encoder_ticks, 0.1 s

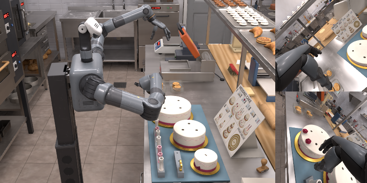R joints 66 40 -67 111 -132 67 -130, 450 84 184, 0 0 -100, 81 58 0, 47, tips 17 15 124, 26 78 125, 6 78 125, -13 40 65. L joints 56 105 -35 87 113 -74 -10, 545 511 480, -1 0 -100, -96 27 0, 96, tips 17 13 122, 29 -106 123, 6 -107 125, -18 -107 121. Torso joints 814. Base. Camera 148 -1612 1138, 10 89 -45, 99 -12 -2
2799,2503,1291,3311,547,2814,574,47,17,15,124,26,78,125,6,78,125,-13,40,65,2684,3243,1651,3041,3333,1203,1931,96,17,13,122,29,-106,123,6,-107,125,-18,-107,121,814,0,0,2048

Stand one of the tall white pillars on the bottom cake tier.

2769,2610,1298,3394,558,2808,593,47,17,15,124,26,78,125,6,78,125,-13,40,67,2684,3244,1651,3041,3333,1203,1931,96,17,13,122,29,-106,123,6,-107,125,-18,-107,121,814,0,0,2048
